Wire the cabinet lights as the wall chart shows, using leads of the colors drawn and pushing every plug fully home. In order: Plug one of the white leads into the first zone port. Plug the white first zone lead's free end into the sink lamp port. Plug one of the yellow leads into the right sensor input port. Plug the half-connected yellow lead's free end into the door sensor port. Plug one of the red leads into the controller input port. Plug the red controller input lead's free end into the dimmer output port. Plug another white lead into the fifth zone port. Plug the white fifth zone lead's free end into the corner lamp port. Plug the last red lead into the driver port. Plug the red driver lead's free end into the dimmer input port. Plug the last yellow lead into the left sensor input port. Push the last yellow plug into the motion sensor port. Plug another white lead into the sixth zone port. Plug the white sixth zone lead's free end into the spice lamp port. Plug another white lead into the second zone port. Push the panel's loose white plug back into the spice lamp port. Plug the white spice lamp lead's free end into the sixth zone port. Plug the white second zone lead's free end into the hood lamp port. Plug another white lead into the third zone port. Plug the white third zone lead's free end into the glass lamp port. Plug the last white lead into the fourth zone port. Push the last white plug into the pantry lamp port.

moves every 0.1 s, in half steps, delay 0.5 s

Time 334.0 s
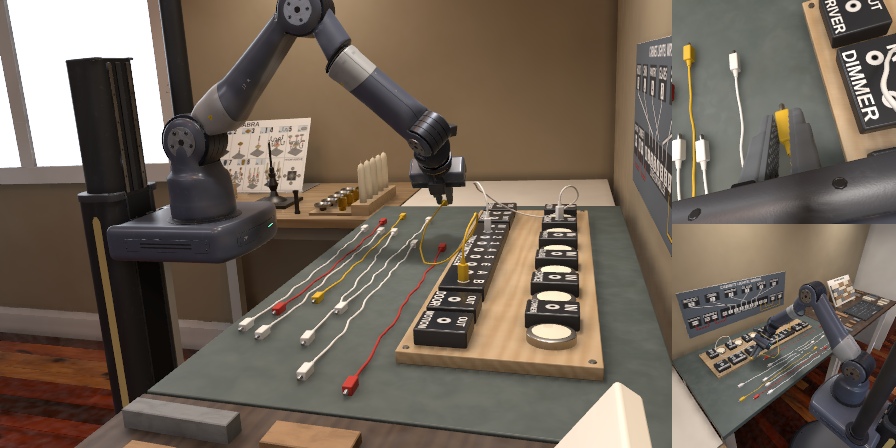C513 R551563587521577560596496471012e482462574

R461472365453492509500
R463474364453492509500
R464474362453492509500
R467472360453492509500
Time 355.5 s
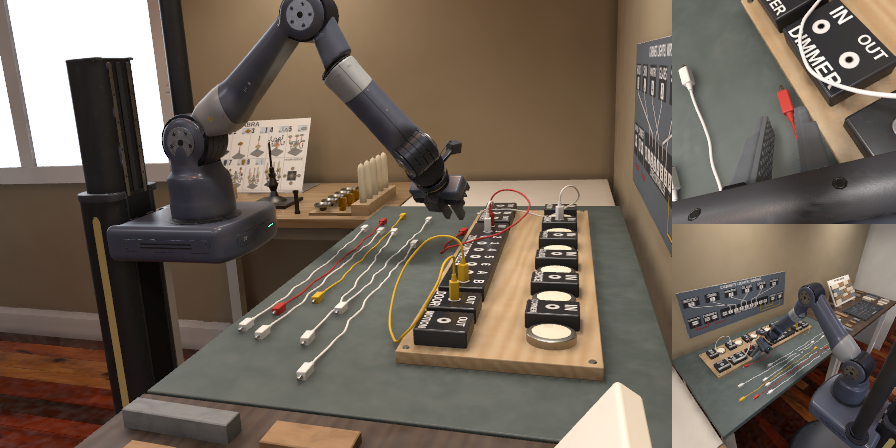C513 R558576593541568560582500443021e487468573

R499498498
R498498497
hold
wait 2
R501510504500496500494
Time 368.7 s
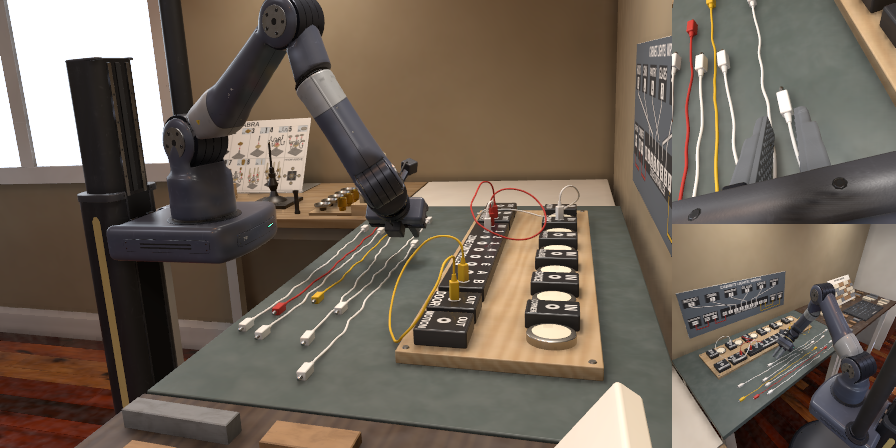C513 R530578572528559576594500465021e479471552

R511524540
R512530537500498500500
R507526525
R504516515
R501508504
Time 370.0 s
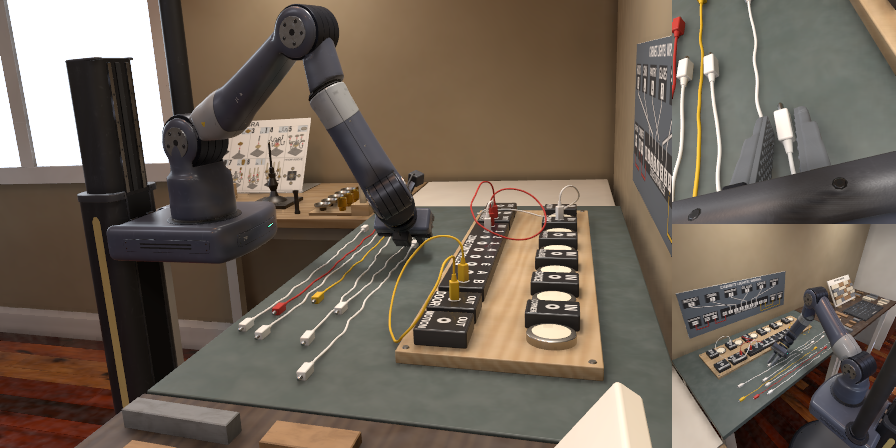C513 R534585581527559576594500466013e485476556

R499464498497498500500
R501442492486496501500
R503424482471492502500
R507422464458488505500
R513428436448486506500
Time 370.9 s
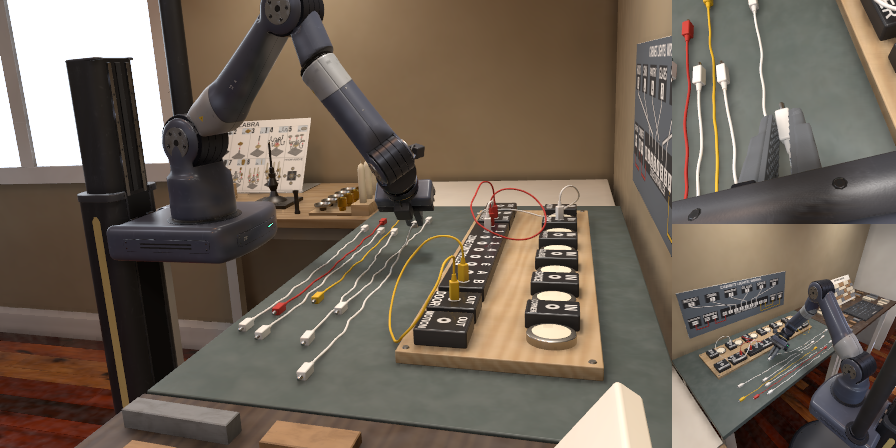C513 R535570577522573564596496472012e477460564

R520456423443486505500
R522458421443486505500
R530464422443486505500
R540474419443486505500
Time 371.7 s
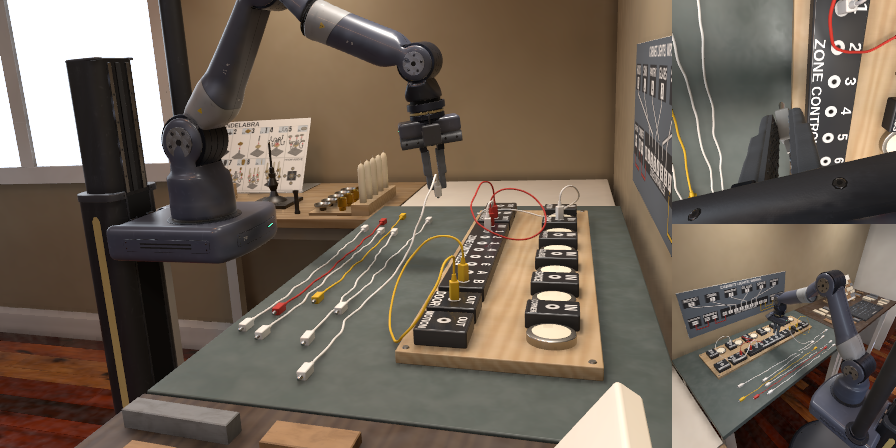C513 R544549543510599491600490500012e469451575

R504578473470492504500
R501566482
R497546487497498500500
R495528491
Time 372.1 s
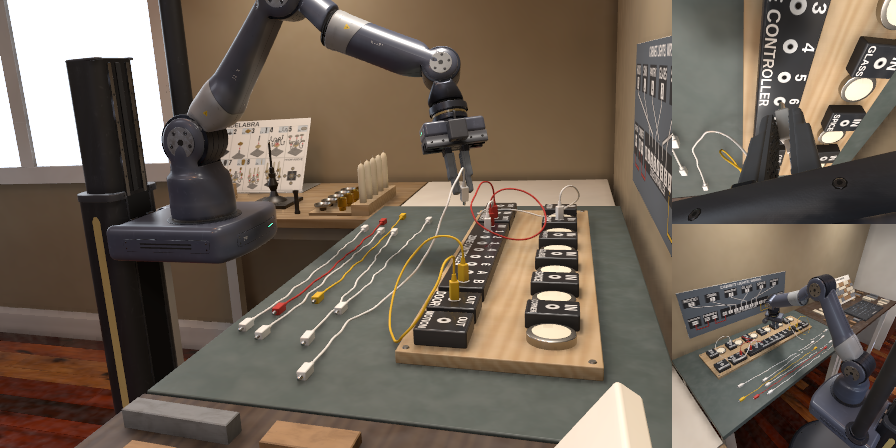C513 R553556526509586450599497513012e479458576

R498512497
hold
R497500500
hold
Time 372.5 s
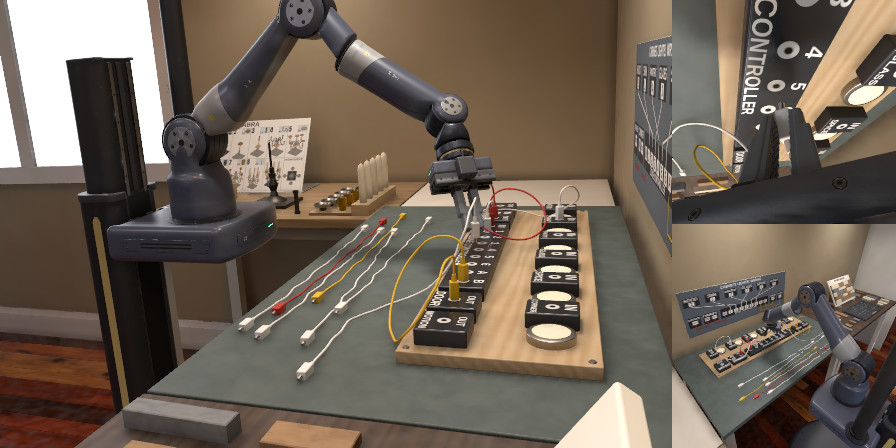C513 R554568522510581442599500516012e487466575

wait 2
R498500501
R498504501
R498508501
R497510500
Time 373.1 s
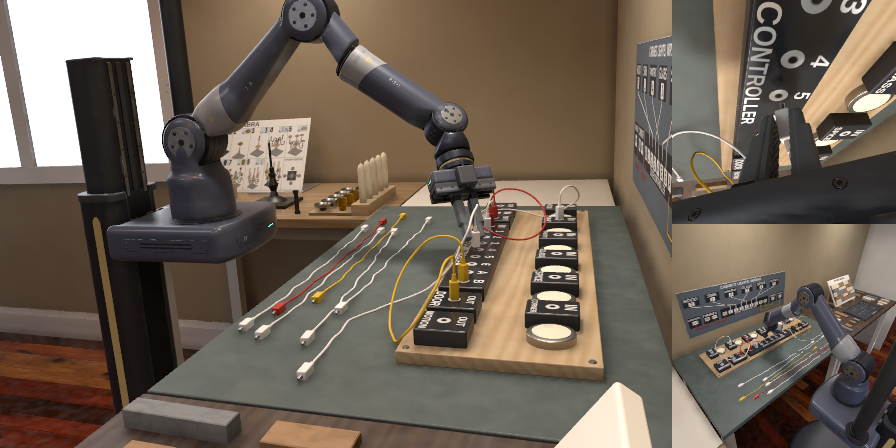C513 R554570522510581442599500517012e487467574

R497510500
R497510500
R498512501
R498514501
R498516501
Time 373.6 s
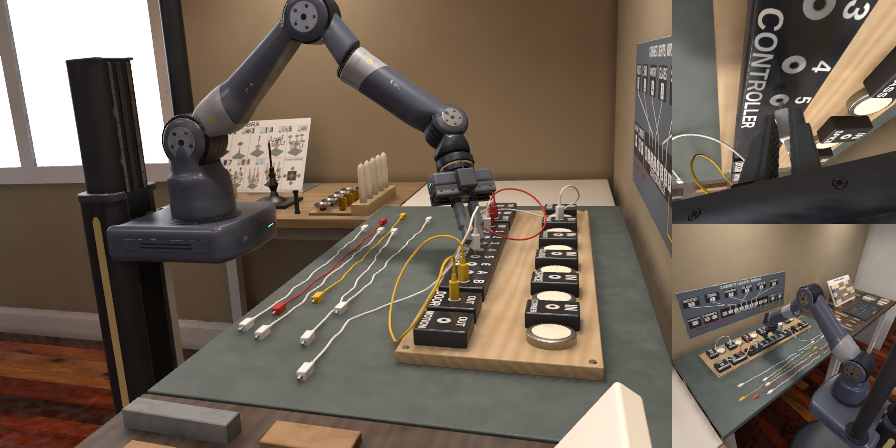C513 R554572522510581442599500517012e488468574

R498520501
R498522501
hold
R498510501
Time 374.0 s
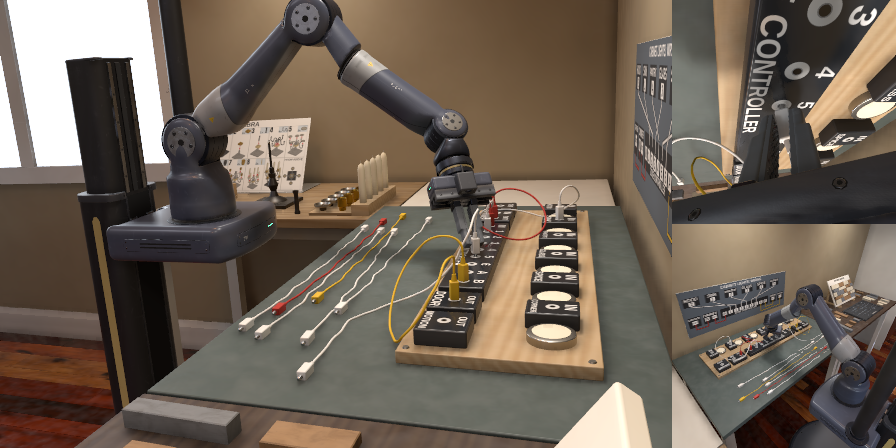C513 R554573522510580441599500516012e489469574

R498504501
R498502501
hold
hold
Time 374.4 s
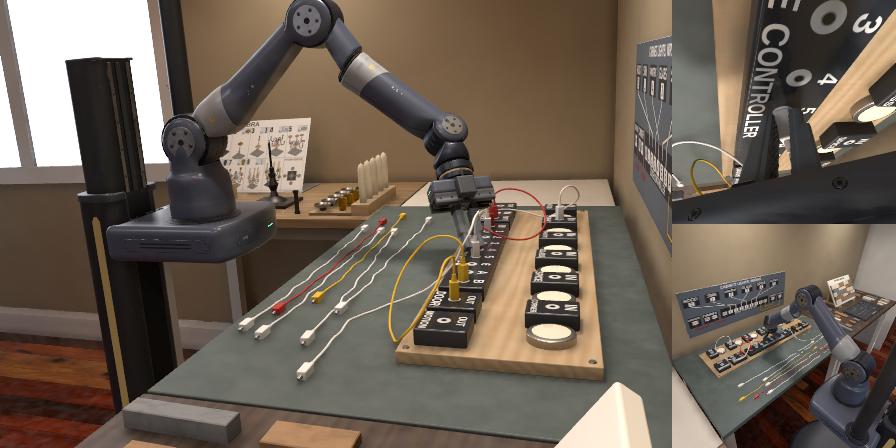C513 R554574522510580441599500516012e489470574

R498498501500500500500
hold
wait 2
R498498501500500500510
R498498501500500500509
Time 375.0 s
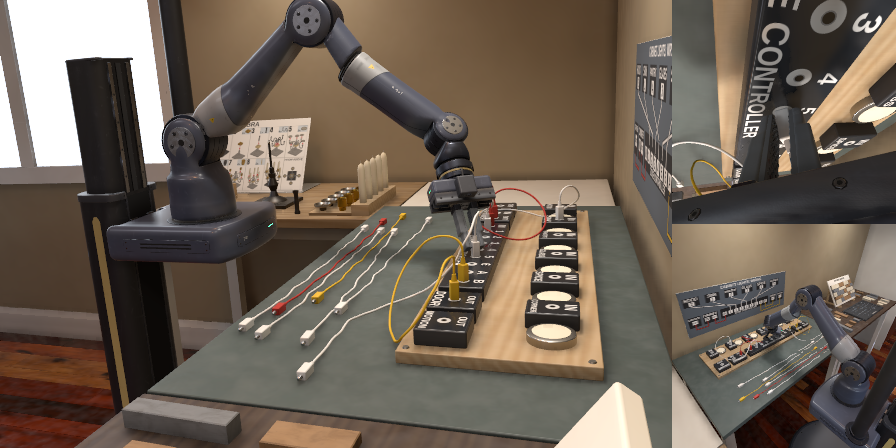C513 R554574522510580441599500516012e489470574

hold
hold
R497496500502500499500
R497480505
R497460512503498500500
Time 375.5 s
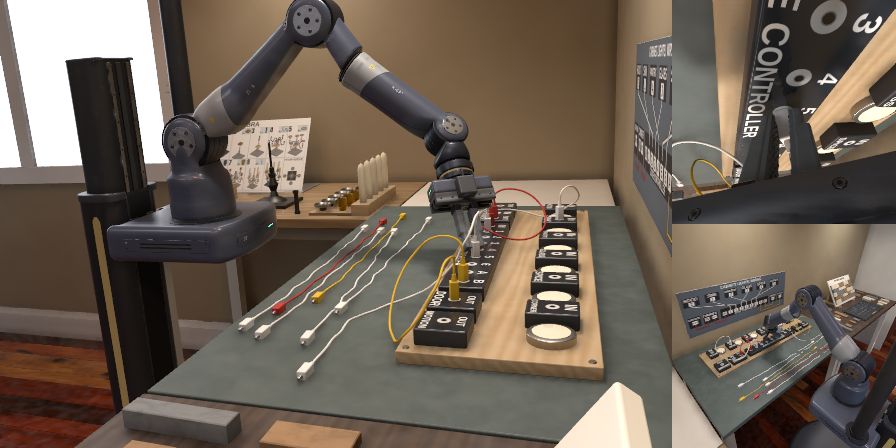C513 R554574522509580441599501516021e489470574

R496436521507486502500
R493420523512474503500
R488408523518462503500
R483410514522452508500
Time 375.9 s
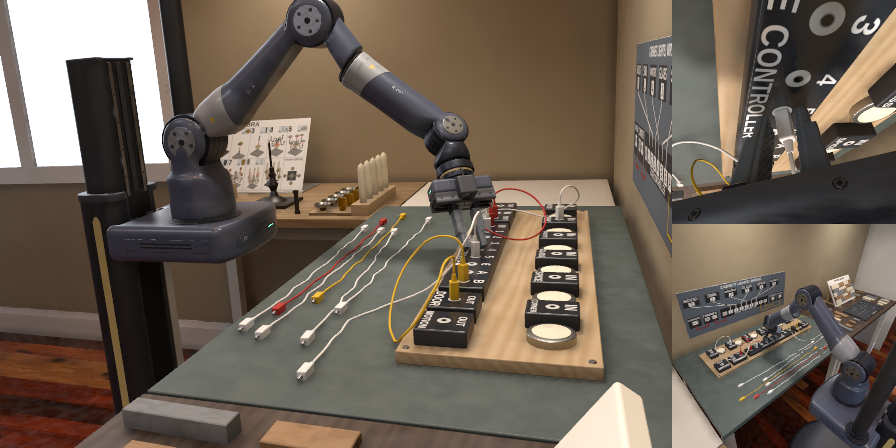C513 R554573522510581442599500516021e488469574

R466430486522448511500
R452456459520450512500
R445480441521450514500
R446494436521448517500
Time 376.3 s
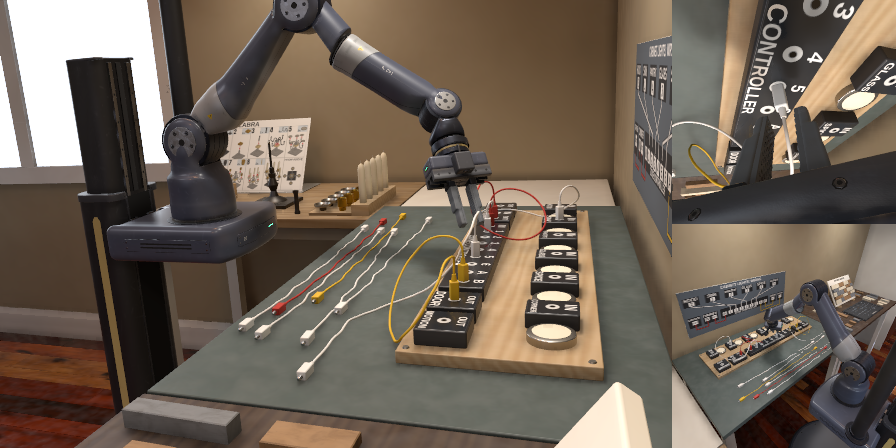C513 R552557527518585451594500534021e478457576

R447504437518448519500
R450508440515448522500
R451512442513448523500
R452516443512450524500
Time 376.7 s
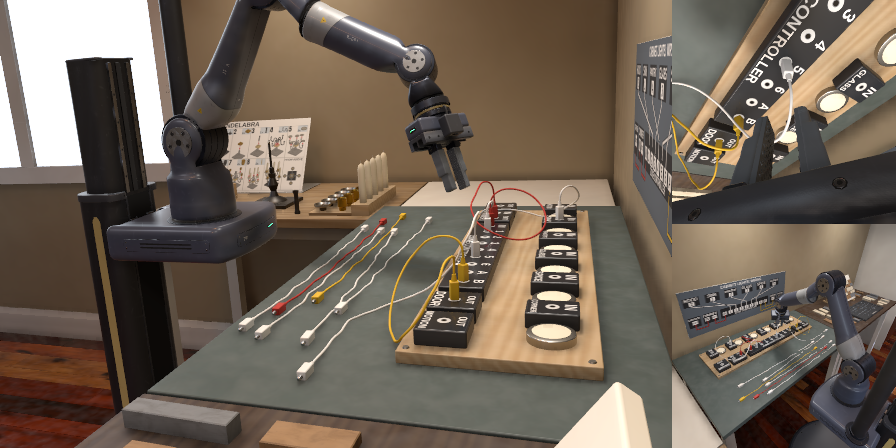C513 R545546522524592470578500562021e465449571

R452518446508452527500
R452518446507450528500
R455518447505450529500
R455518447502452529500
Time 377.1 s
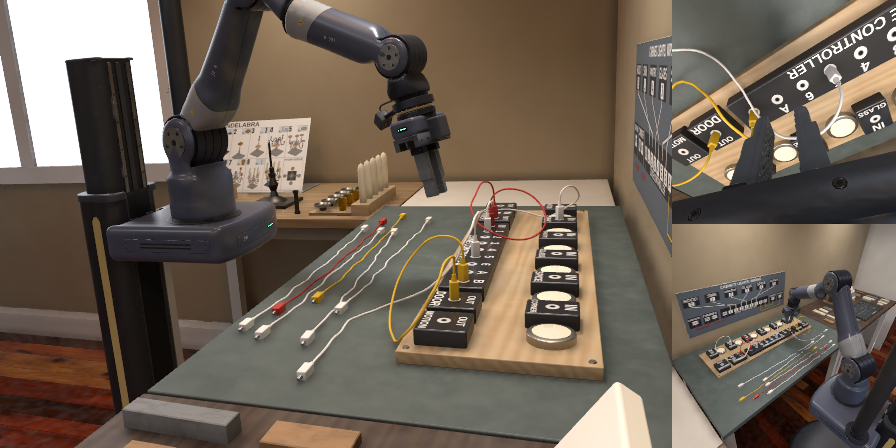C513 R534547509517598490549500587021e465454559

R454518449498452530500
R454518449497452531500
R456518448494454531500
R456518448491454530500
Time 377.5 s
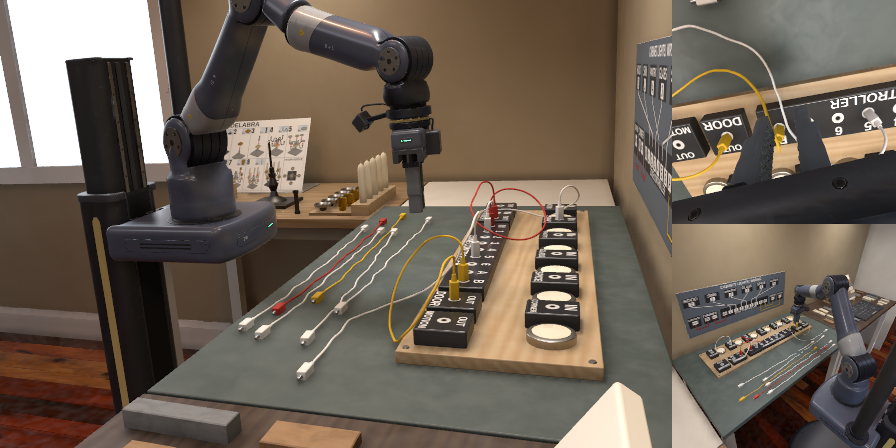C513 R524551497499600500514500599021e468463549

R454518449487454528500
R456518448484452528500
R455516447481454528500
R453518445478454527500
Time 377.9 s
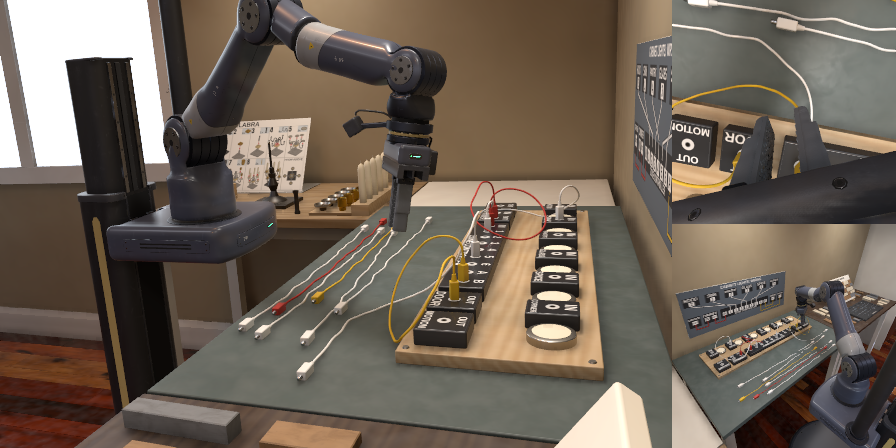C513 R514556484475597494474500596021e472471543

R451518445476454524500
R449520443475454523500
R448522439473454521500
R450526438473456517500
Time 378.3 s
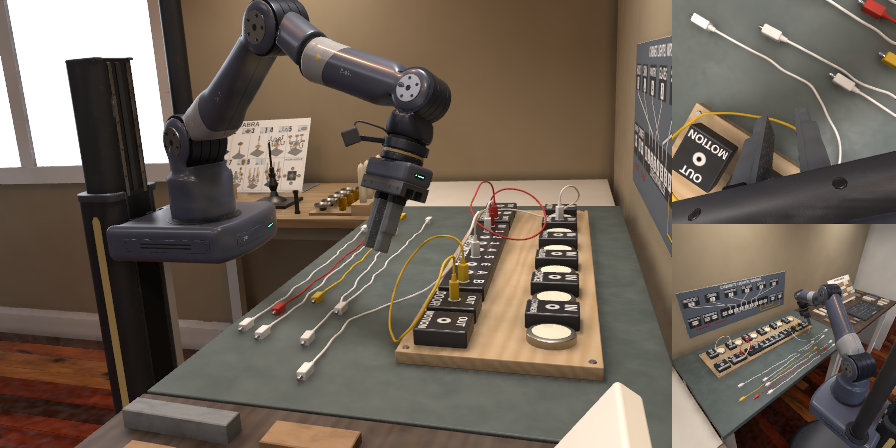C513 R506560473462589476446500584021e473474542

R456534445473460514500
R464542455478466510500
R477544468485478504500
R484540477493490501500
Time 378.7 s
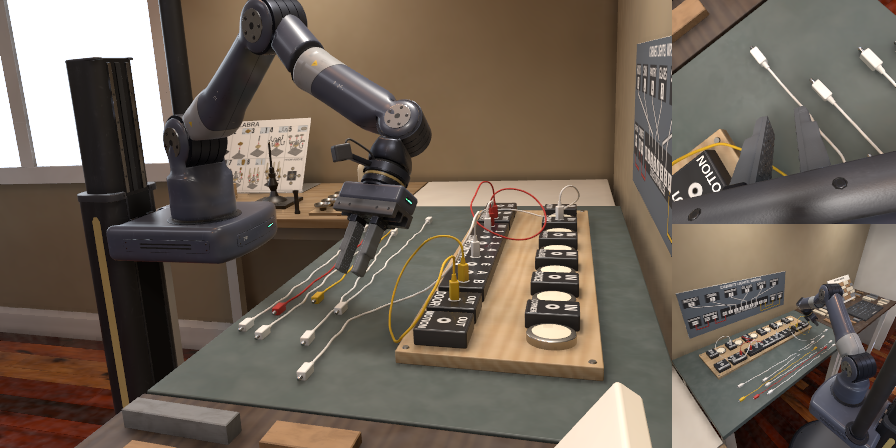C513 R495564461459575448421500561021e471472541

R492528486
R497516493
R498506497
hold
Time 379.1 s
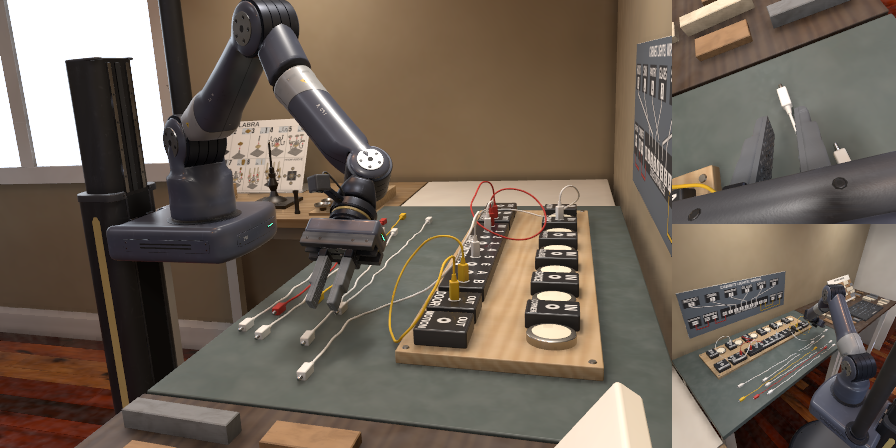C513 R486573448470559425407500537021e468476535

hold
hold
hold
hold
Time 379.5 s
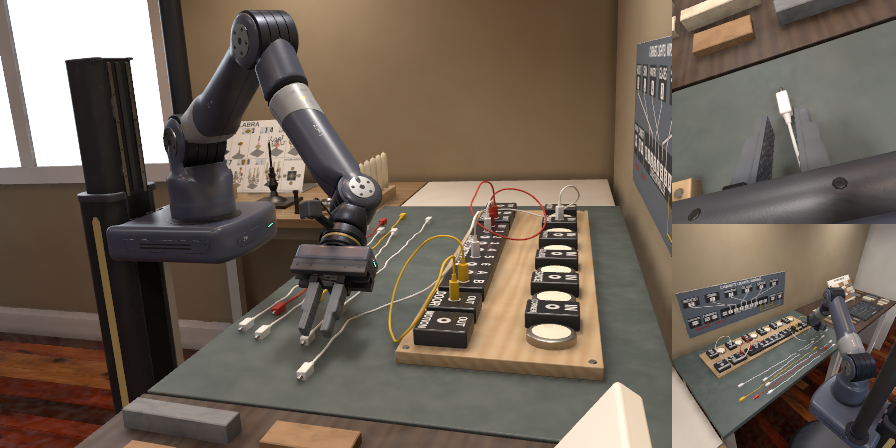C513 R485578446471559424406500535021e468479533

R500498503
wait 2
R497498500
R494502487500498500500
R488510472
R484524464500498500500
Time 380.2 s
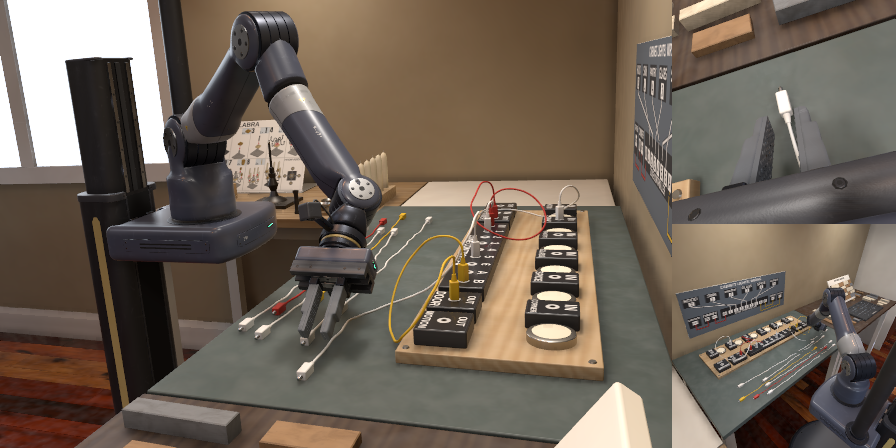C513 R485578446471559424406500535021e468479533

R484530464500496500500
R489528473
R492518483
hold
R498500501
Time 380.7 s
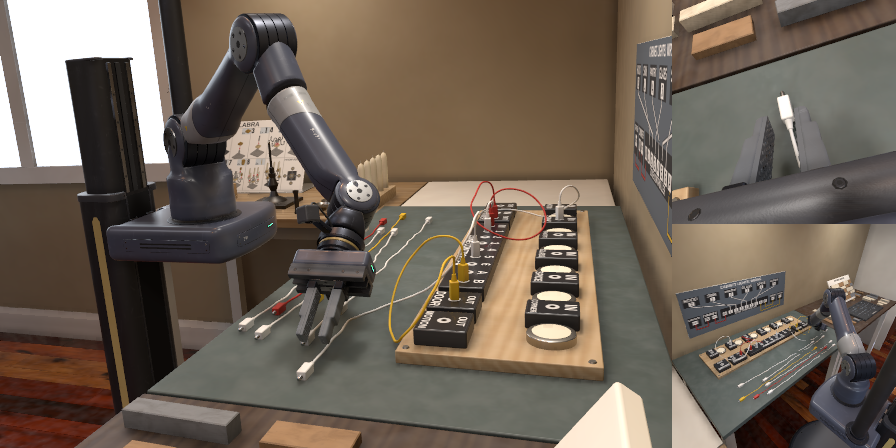C513 R483580441472559424406500534021e467483530

hold
hold
R498498501500500500479
hold
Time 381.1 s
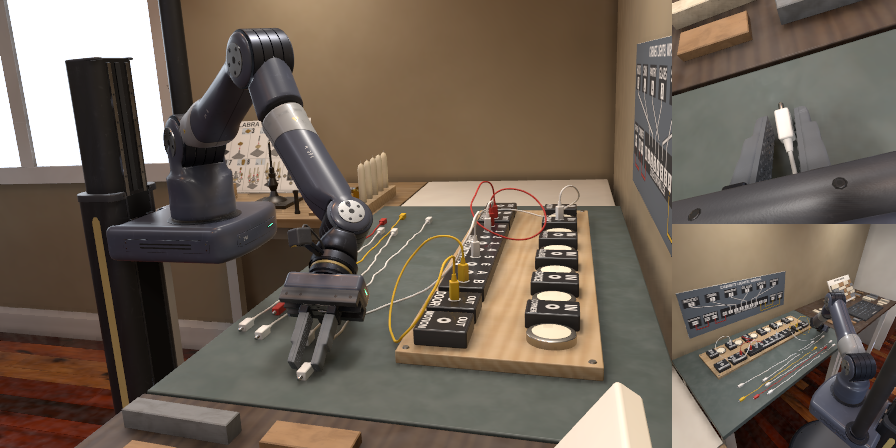C513 R482585436473559424406500533021e466487527

hold
hold
R500488500
R501470502500502497500
R505448503504508489500
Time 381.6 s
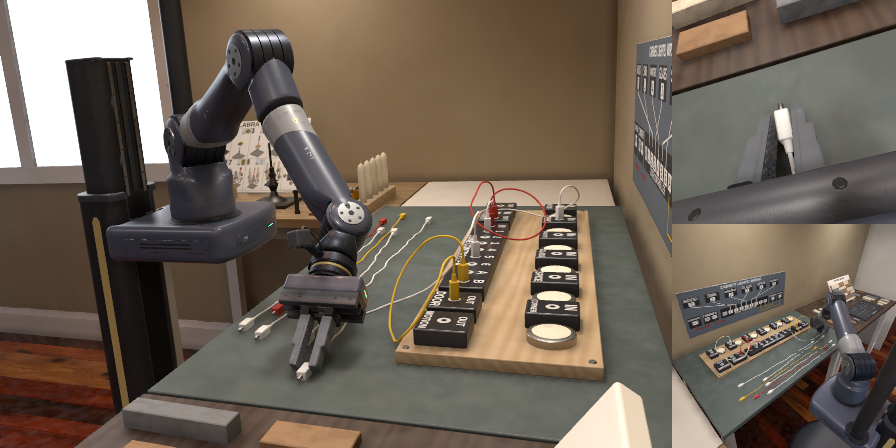C513 R482585436473559424406500533013e466487527

R511426504507516479500
R527416509510526471500
R549418517514532463500
R569426522516534459500
